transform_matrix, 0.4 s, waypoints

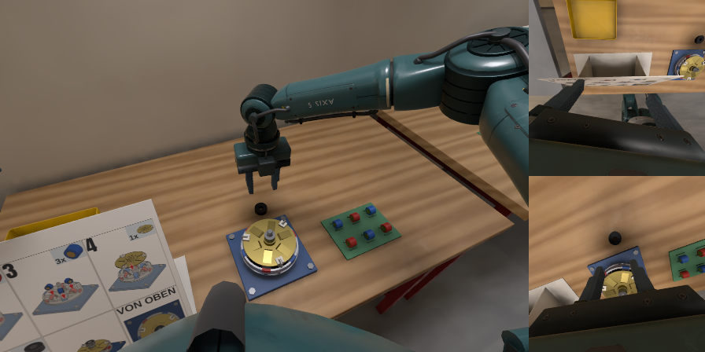R 501 -60 136, 1 0 -100, 10 -99 0, 46. L 340 322 382, 0 -1 -100, 2 -100 1, 110. Base. Head -8 45. Camera 110 -11 566, 70 -10 -71, -14 -99 0
right matrix: 0.995 0.101 0.008 0.501 0.101 -0.995 -0.002 -0.060 0.008 0.003 -1.000 0.136; gripper: 0.046
left matrix: 1.000 0.017 0.001 0.340 0.017 -1.000 -0.012 0.322 0.000 0.012 -1.000 0.382; gripper: 0.110
base: 0.000 0.000 0.000
head: -0.136 0.789

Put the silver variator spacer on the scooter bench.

right matrix: 0.970 0.243 -0.001 0.402 0.243 -0.970 0.003 -0.062 0.000 -0.003 -1.000 0.140; gripper: 0.038
left matrix: 1.000 0.017 0.001 0.340 0.017 -1.000 -0.012 0.322 0.001 0.012 -1.000 0.382
